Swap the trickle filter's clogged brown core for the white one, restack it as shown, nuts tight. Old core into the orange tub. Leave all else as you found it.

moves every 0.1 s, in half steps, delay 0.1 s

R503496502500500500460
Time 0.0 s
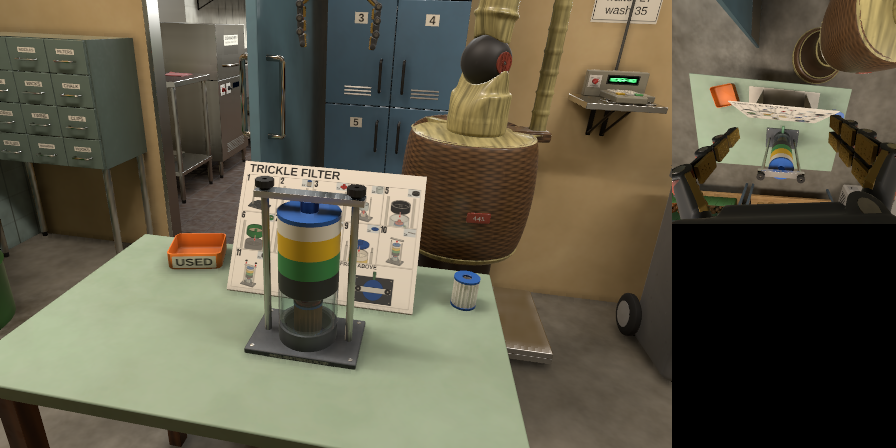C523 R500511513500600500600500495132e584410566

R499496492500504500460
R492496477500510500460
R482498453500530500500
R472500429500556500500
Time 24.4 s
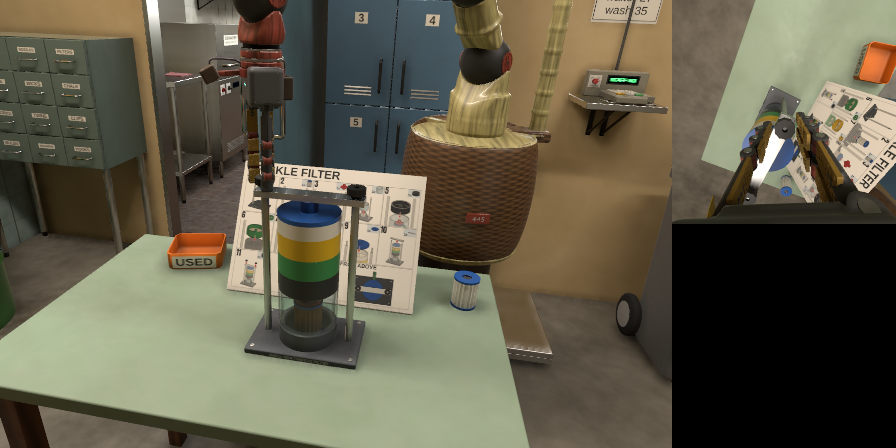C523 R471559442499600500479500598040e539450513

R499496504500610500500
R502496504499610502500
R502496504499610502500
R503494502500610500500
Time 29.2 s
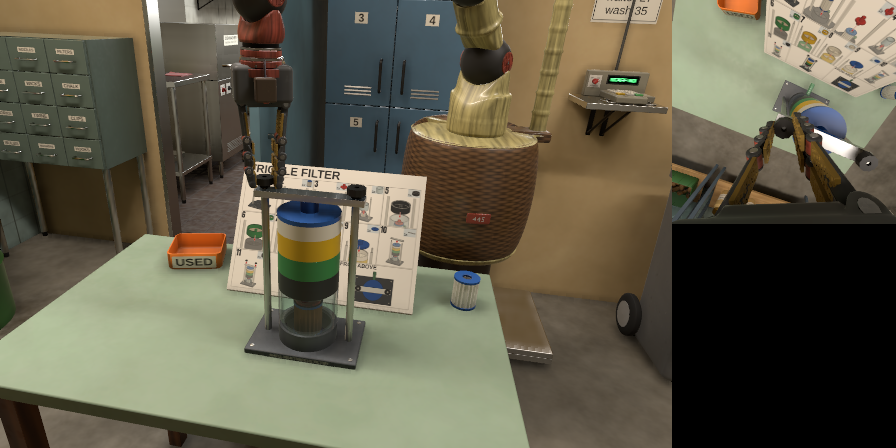C523 R471558442500600500593500538028e539450513

R500496500500392500500
R502496501502392501500
R502496501500390500500
R502496501500390500500
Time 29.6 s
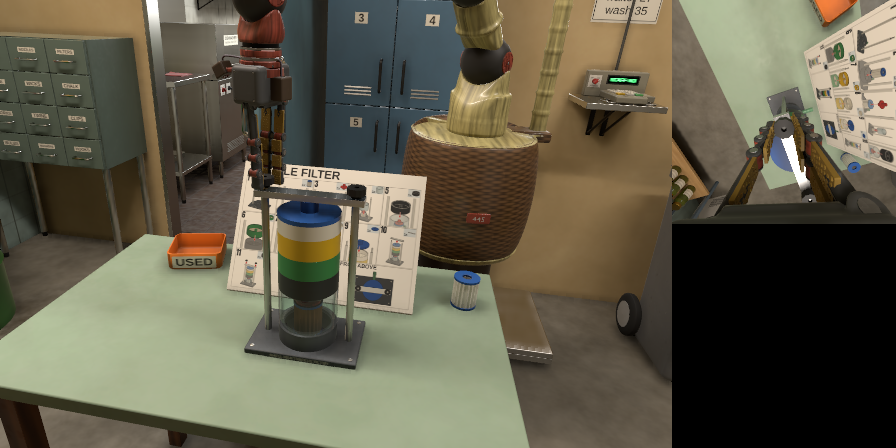C523 R471558442500600500535500594028e538450513

R502496501500394500500
R502496501500406500500
R502496501500426500500
R502496501500458500500
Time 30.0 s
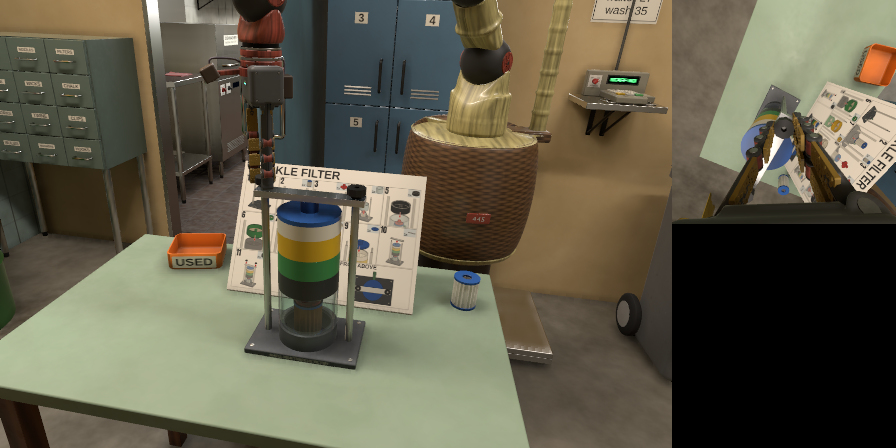C523 R471558442500600500459500591028e538450513

hold
R502496501500498500500
hold
R502496501500500500512
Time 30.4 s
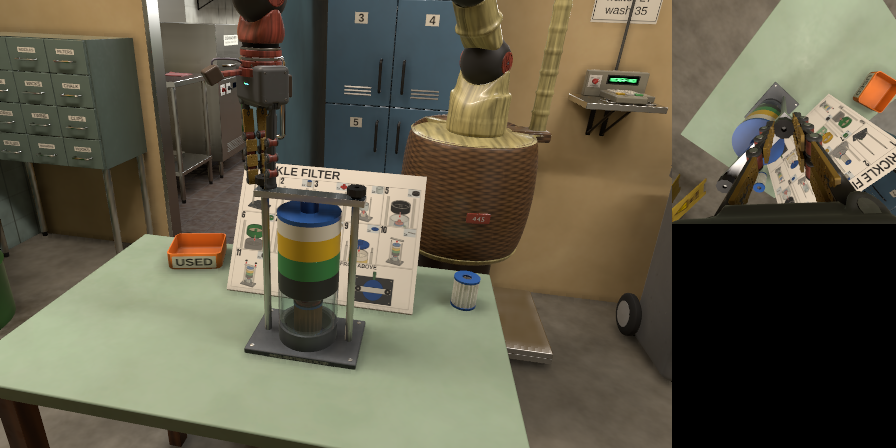C523 R471558442500600500442500582028e538450513

hold
R502496501499498502500
hold
R503494502500504500500
R503494502500530500500
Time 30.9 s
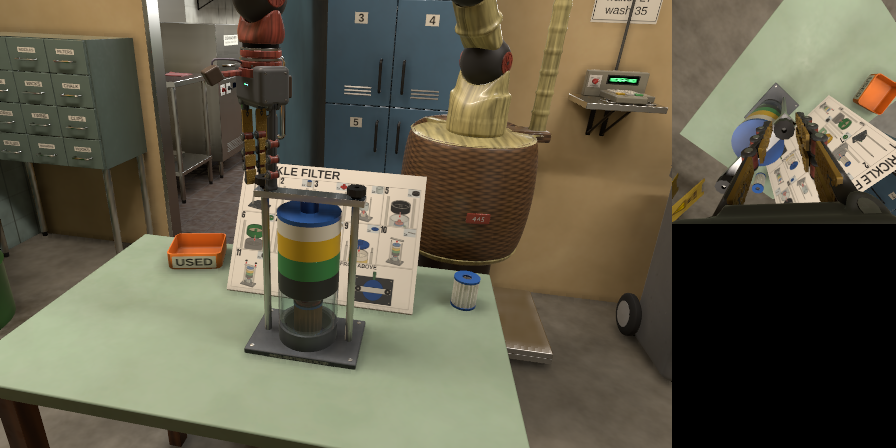C523 R471558442500600500441500581041e539450513

R503496502500560500500
R503496502500584500500
R502496501500602500500
R500496503500608500500
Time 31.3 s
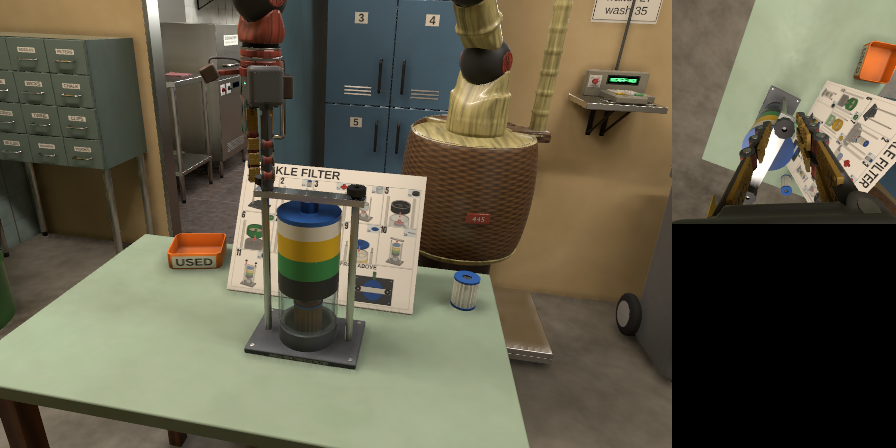C523 R471558442500600500478500598040e539450513

R500496503500610500500
R502496504500610500500
R502496504502610501500
R502496504502610501500
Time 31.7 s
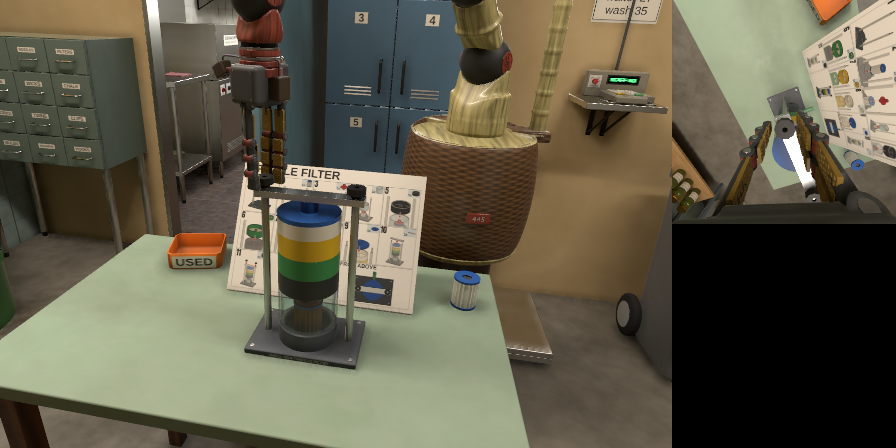C523 R471558442500600500557500582040e538450513

R503496502499610502500
R502496504499610502500
R502494504500610500500
R502494504500610500500
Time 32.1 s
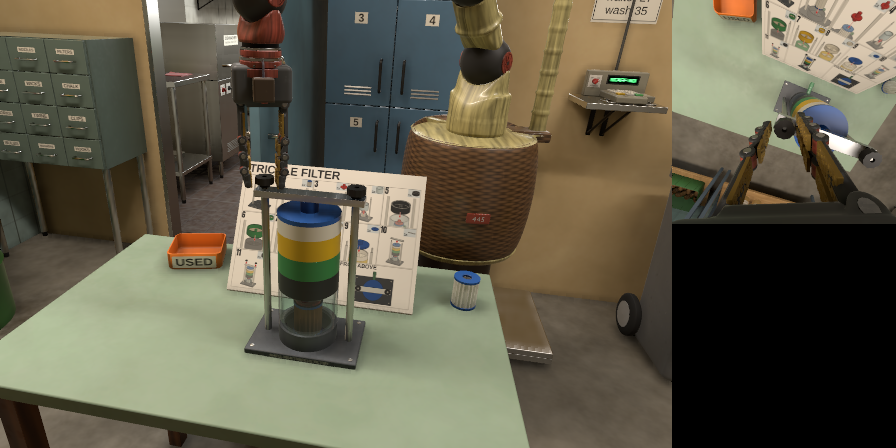C523 R471558442500600500599500513040e539450513

R503496502500608500500
R503496502500608500500
R503496502499610502500
R503496502499610502500
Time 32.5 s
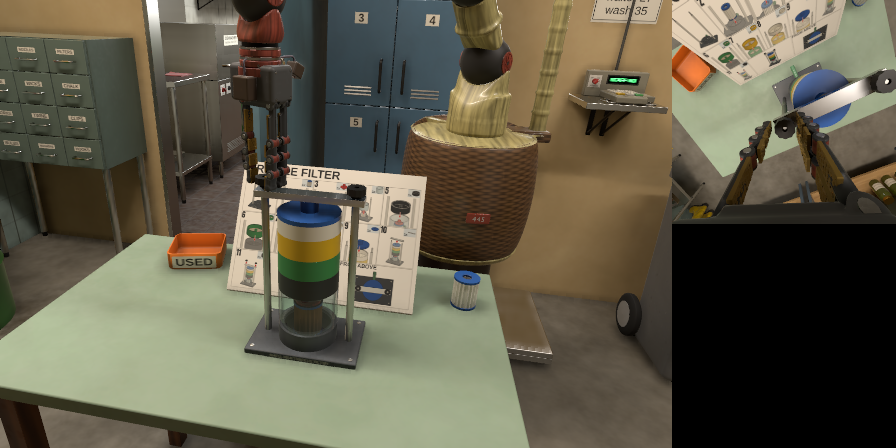C523 R471558443500600500577500436040e538450513

R503496502500610500500
R503496502500610500500
R503496502500610500500
R503496502500610500500
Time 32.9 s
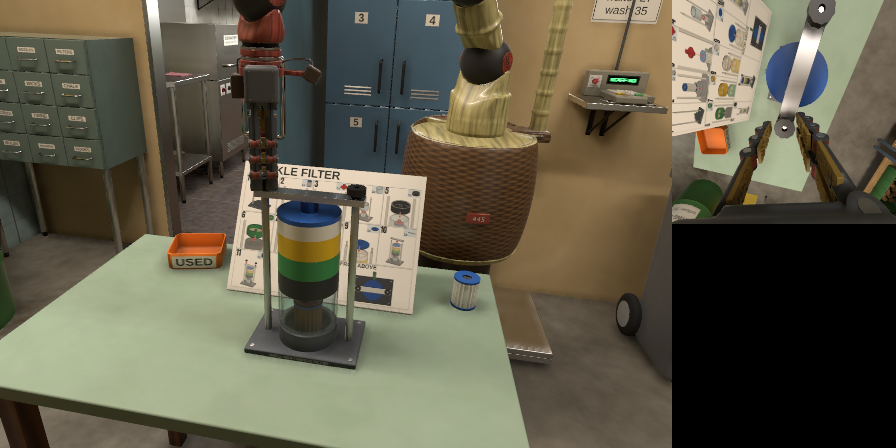C523 R471558443500600500503500400040e539450513

R503496502499610502500
R503496502499610502500
R503494502500606500500
R503496502500592500500
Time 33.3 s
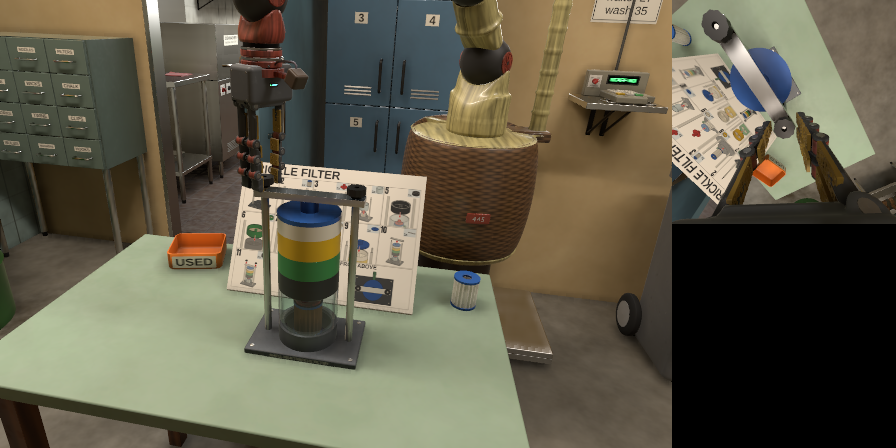C523 R471558443500600500428500430040e539450514

R503498502499574502500
R503496502499544502500
hold
Re490506490
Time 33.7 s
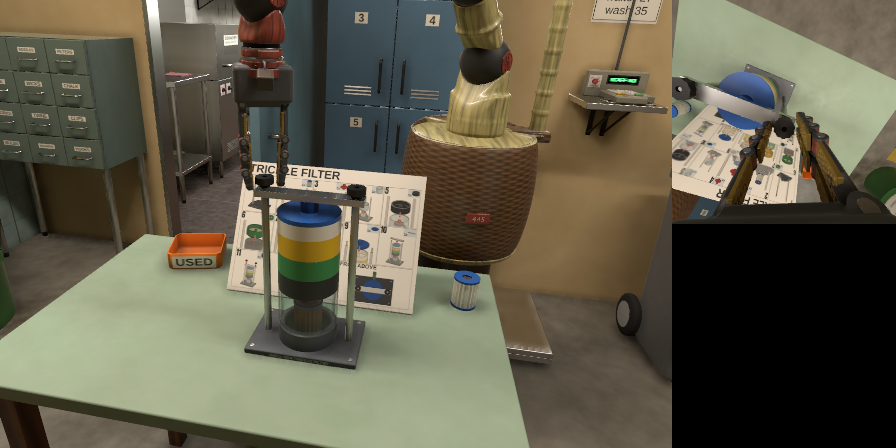C523 R471558442500600500402500478040e539450514

hold
hold
R503498502500498500480
hold
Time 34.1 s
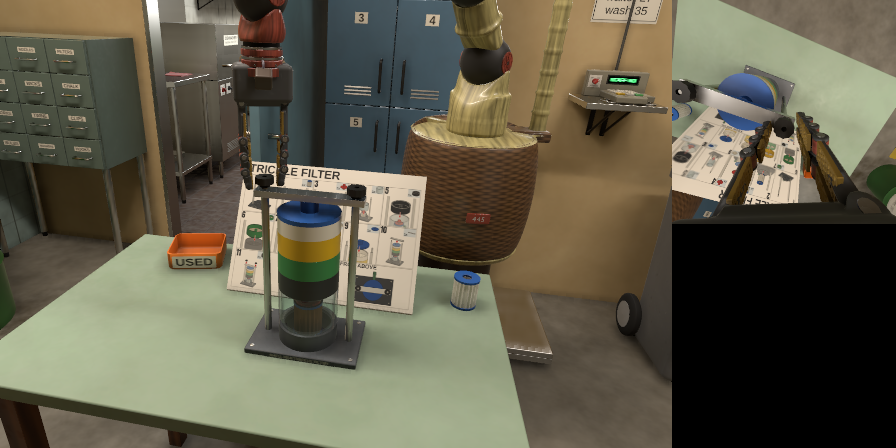C523 R471558442500600500402500478041e539450513

R503496502500498500500
R502496504500492500500
R502498504500468500500
R502498504500440500500
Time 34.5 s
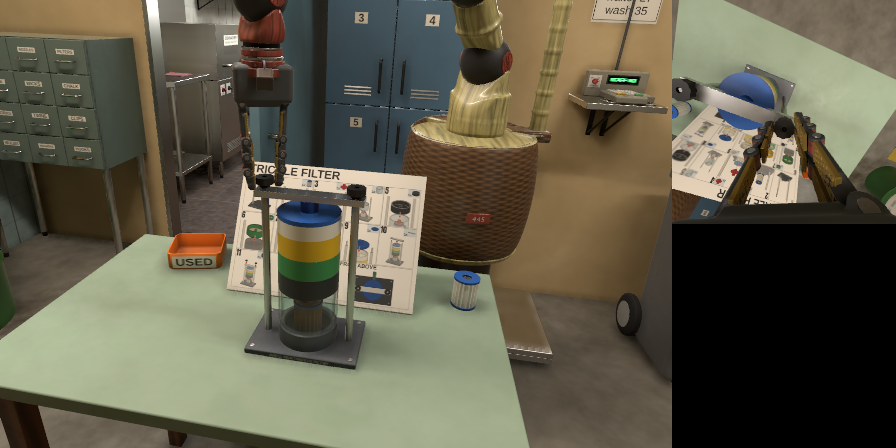C523 R471558442500600500403500475030e539450513

R502498504500416500500
R502498504500400500500
R502498504500392500500
R502498504500390500500
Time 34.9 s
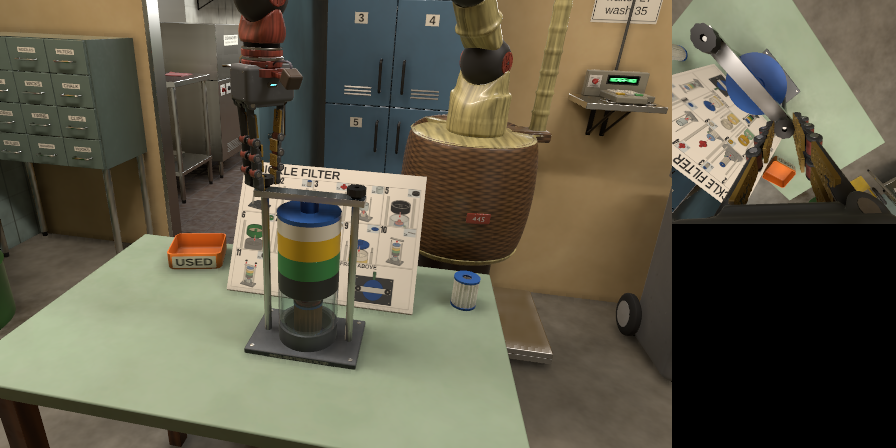C523 R471558443500600500433500426029e539450513

R502498504501390498500
R500498503501392498500
R500498503500392500500
R500498503500390500500
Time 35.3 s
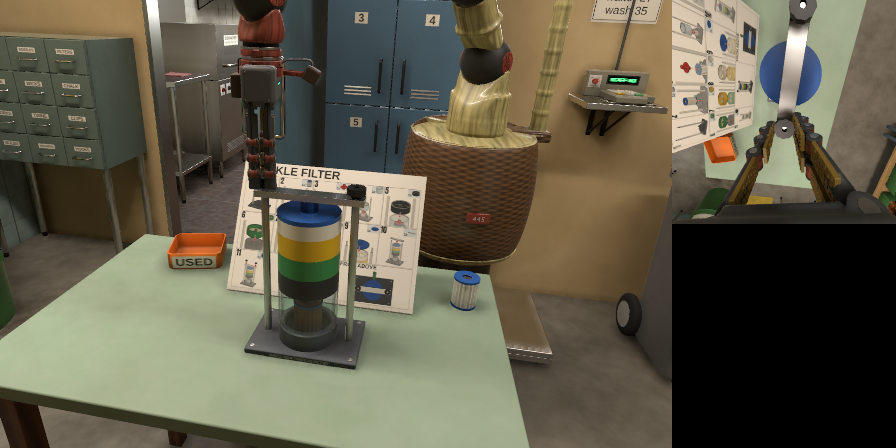C523 R471558443500600500510500400029e539450514

R500498503500390500500
R500498503500390500500
R500498503502392501500
R502498501502392501500
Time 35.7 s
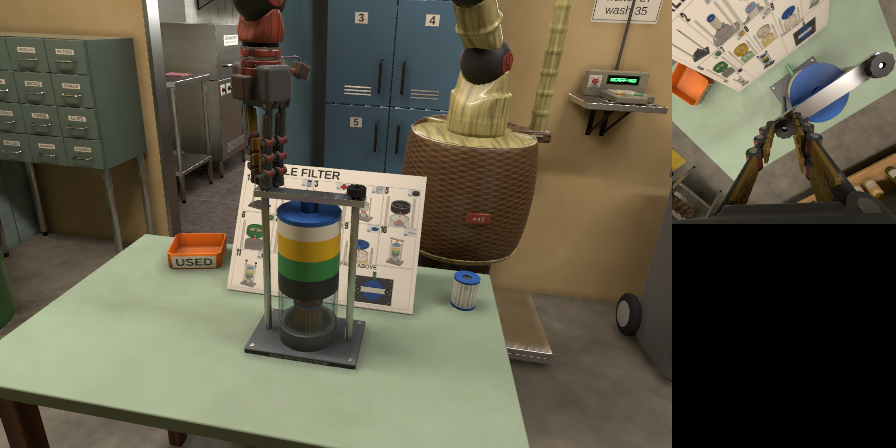C523 R471558442500600500580500440029e538450514

R502498501500390500500
R502498501500390500500
R502498501502390501500
R503498502500390500500
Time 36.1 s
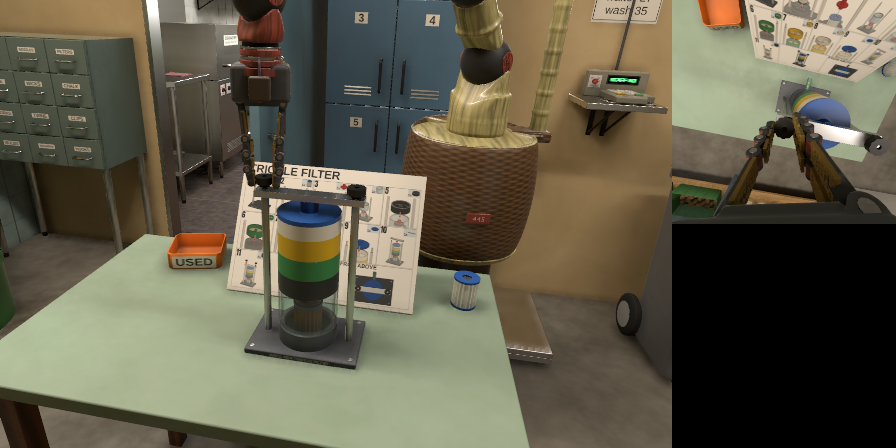C523 R471558442500600500598500518029e538450513

R503498502500392500500
R503498502502392501500
R503498502500390500500
R503498502500390500500
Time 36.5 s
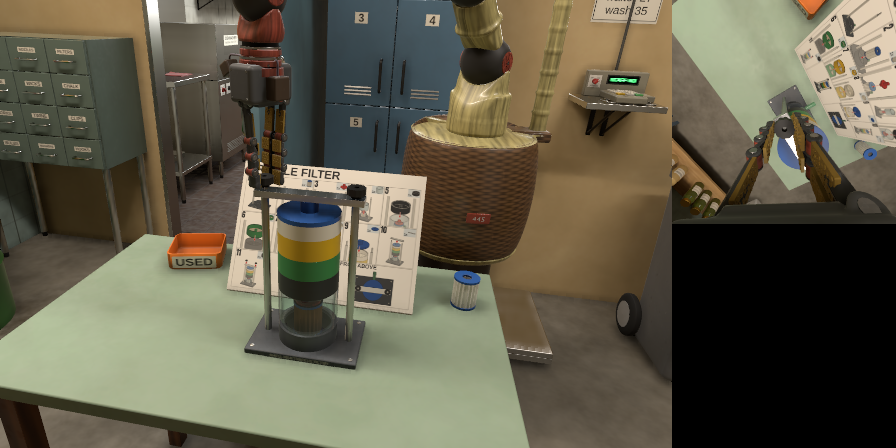C523 R471558442500600500554500584029e539450513

R503498502500390500500
R503498502500394500500
R503498502500408500500
R503498502500426500500
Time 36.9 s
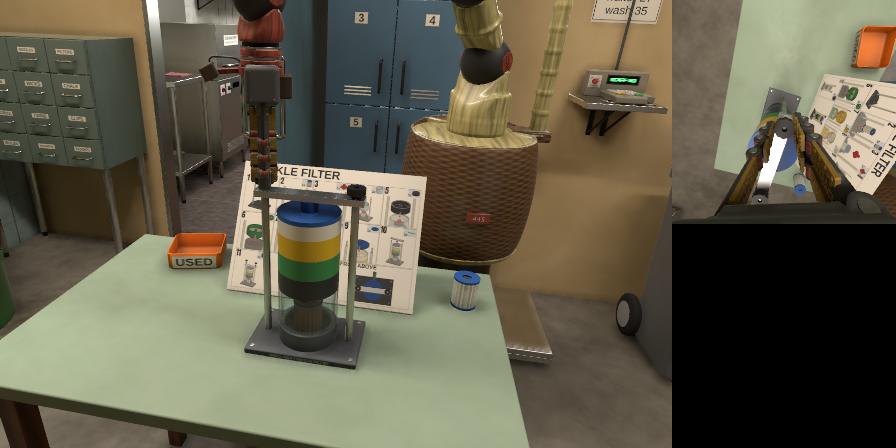C523 R471558442500600500474500597029e538450513

R503494502500458500500
R503490502500486500500
R503488502
hold
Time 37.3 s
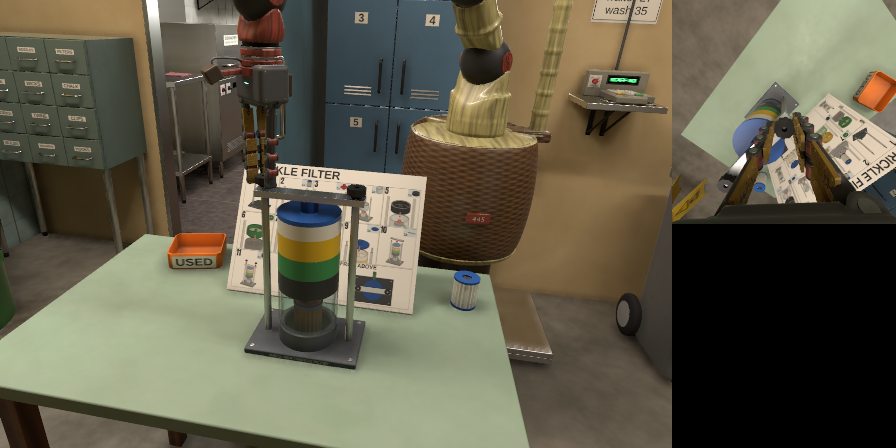C523 R471558442500600500443500582029e539450513

hold
hold
R502482501
R505464503500502500500
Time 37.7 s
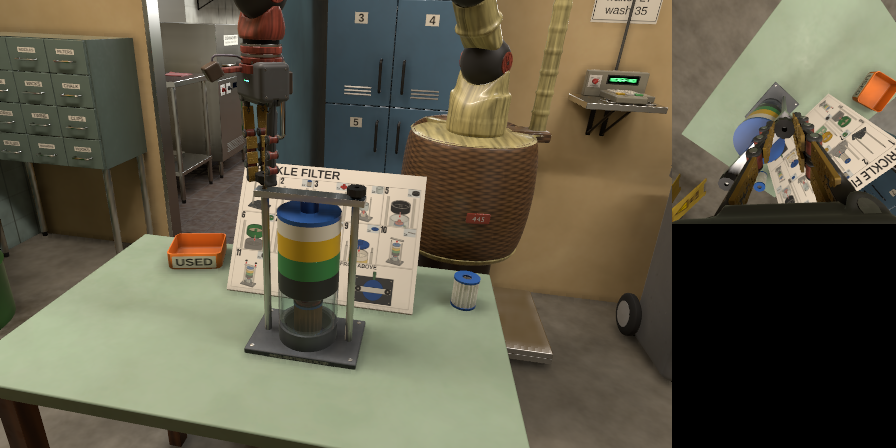C523 R471557442500600500443500582029e539450513

R522444503500512500500
R545434505500528500500
R573442508500556500500
R594460510500580500500
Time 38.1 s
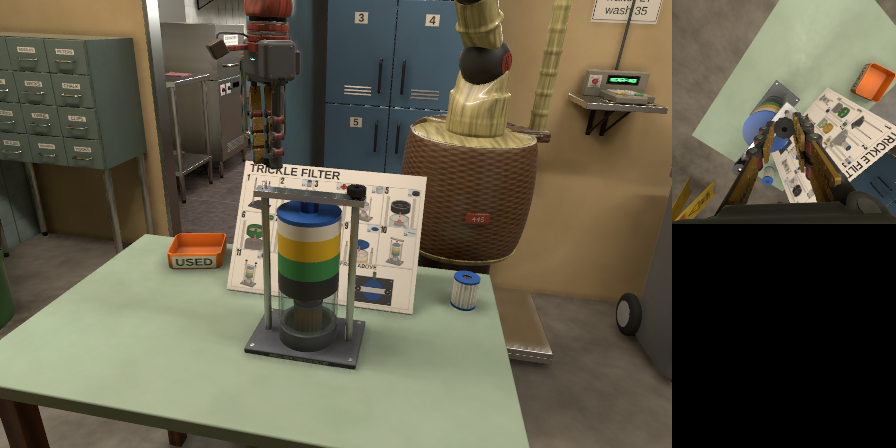C523 R476547442500600500452500588029e543444516

R604476509500592500500
R602486508501598498500
R602496508501602498500
R601508510501602498500
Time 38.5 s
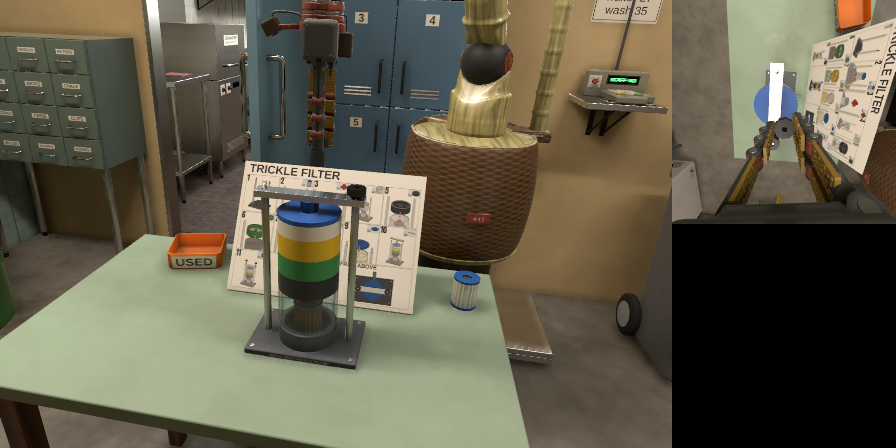C523 R497541444499600499516501599029e557433522

R598522510500602500500
R592540509500602500500
R580558508500602497500
R566574507500602497500
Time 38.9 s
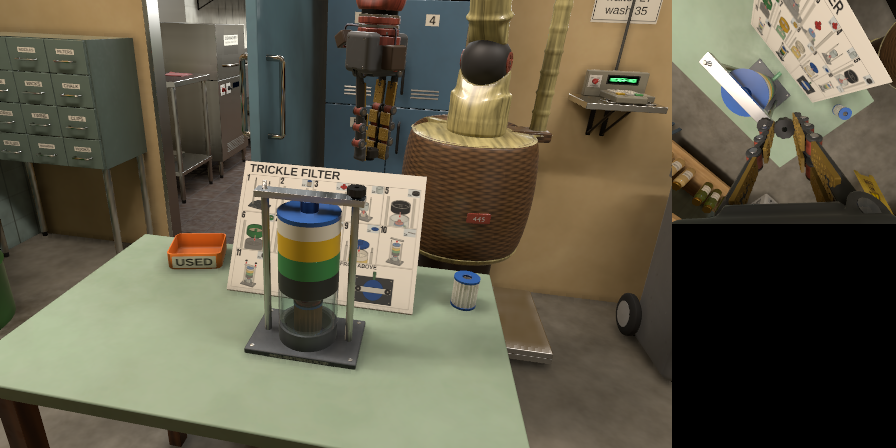C523 R518547445499600500581501559029e567429524

R549584507498602499500
R540590506500602500500
R530594506500602500500
R523596506497598500500
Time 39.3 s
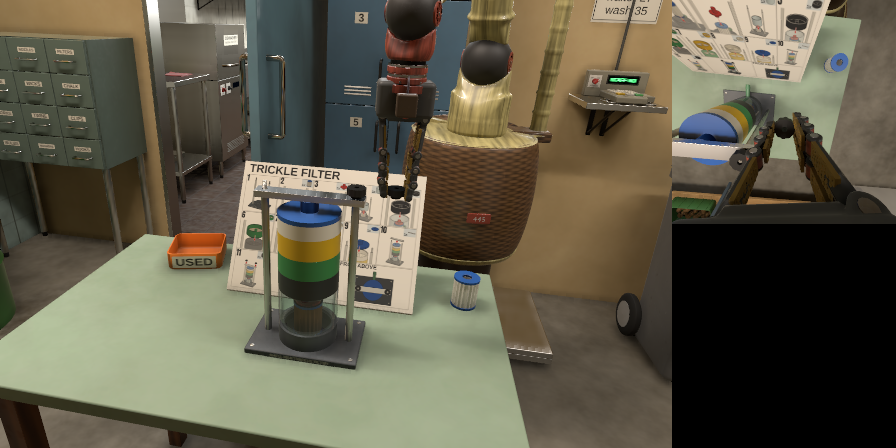C523 R529565446500600501599500486029e568433520

R517598504497588500500
R511602505497576500500
R505604503499550502500
R503602502499526502500
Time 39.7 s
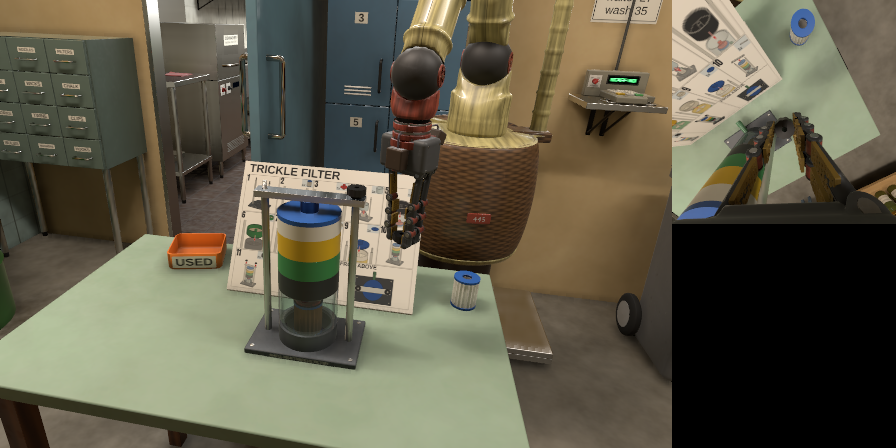C523 R533588446500600501569500428029e565443511

R503602502
R502602504497502500500
R499604504
R500600503
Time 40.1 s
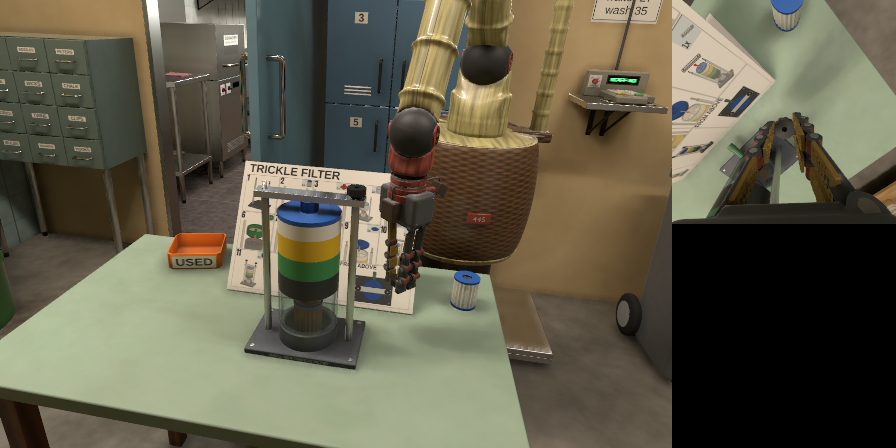C523 R533611446500600501560501420029e560457501

R500586503
R500568503
R499542502
R500522500
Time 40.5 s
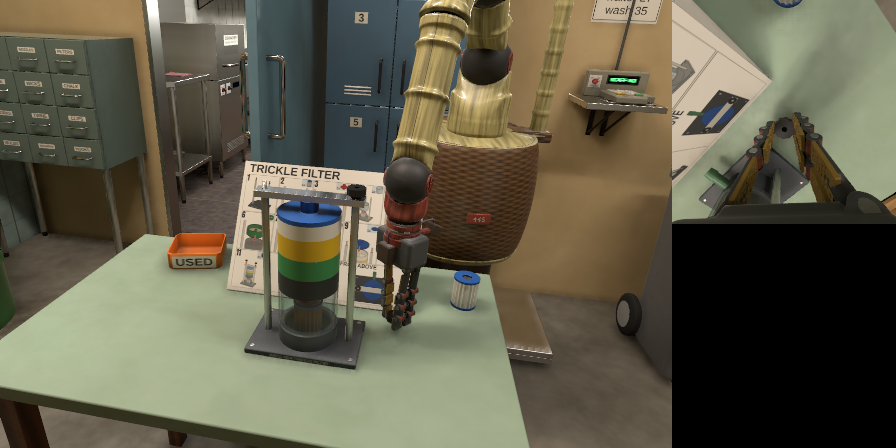C523 R533631447500600501560500420029e557471494

R502512501
R500508503
R500504503
hold
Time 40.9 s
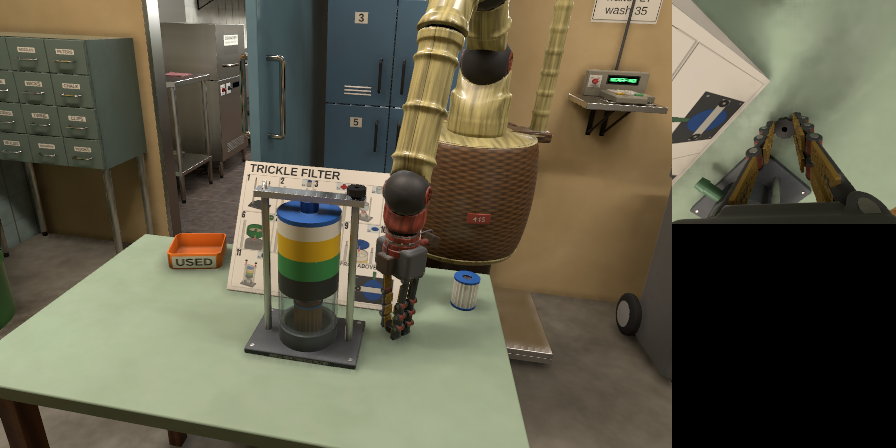C523 R533635446500600500560500420029e556475492

hold
R502500501500500500521
hold
R502498501
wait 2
